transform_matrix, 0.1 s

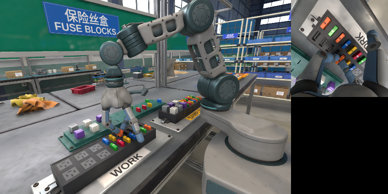R 441 223 74, 0 0 -100, 6 100 0, 6, tips 0 -13 154, 108 0 150, 0 11 154, -107 0 151. Base. Camera 69 504 326, 62 -73 -29, -77 -64 -4
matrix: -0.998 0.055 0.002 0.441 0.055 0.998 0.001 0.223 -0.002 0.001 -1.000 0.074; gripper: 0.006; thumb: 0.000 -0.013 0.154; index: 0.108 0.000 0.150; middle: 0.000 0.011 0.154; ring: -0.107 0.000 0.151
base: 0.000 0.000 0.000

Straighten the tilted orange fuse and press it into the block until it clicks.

matrix: -0.998 0.055 0.002 0.441 0.055 0.998 0.001 0.226 -0.002 0.001 -1.000 0.075; gripper: 0.000; thumb: 0.000 -0.010 0.152; index: 0.101 0.000 0.154; middle: 0.000 0.005 0.150; ring: -0.101 0.000 0.154
